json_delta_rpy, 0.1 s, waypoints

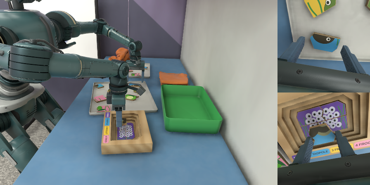R 457 -51 66, 1 0 -100, 34 -94 1, 50. L 375 437 45, 1 0 -100, -97 -24 -1, 80. Base. Camera 706 -690 498, -24 88 -42, 96 27 3

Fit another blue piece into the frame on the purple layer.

{"right": {"position": {"x": -0.3, "y": -3.9, "z": -22.2}, "grip": 0.37}, "left": {"position": {"x": -1.7, "y": -1.2, "z": -18.3}}, "base": {"forward": 0.0, "left": 0.4, "turn_left": 0.0}}
